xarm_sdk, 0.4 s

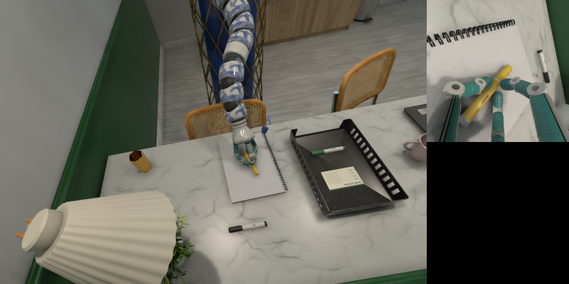R 715 -81 35, 69 13 -71, 51 -78 35, 18, tips 0 -19 146, 11 7 143, -16 9 145. Camera 1083 -193 748, -57 -3 -82, 14 98 -13
arm.set_servo_cartesian([715.2, -80.7, 35.5, 153.7, -37.6, 49.9])
arm.set_gripper_position(108)
arm.move_thumb(0.0, -19.3, 145.7)
arm.move_index(11.5, 6.6, 143.2)
arm.move_middle(-16.0, 9.4, 145.3)

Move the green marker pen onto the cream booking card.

arm.set_servo_cartesian([716.5, -80.7, 37.3, 153.7, -37.6, 49.9])
arm.set_gripper_position(197)
arm.move_thumb(0.0, -24.0, 146.1)
arm.move_index(20.8, 12.1, 146.4)
arm.move_middle(-20.6, 11.8, 145.8)
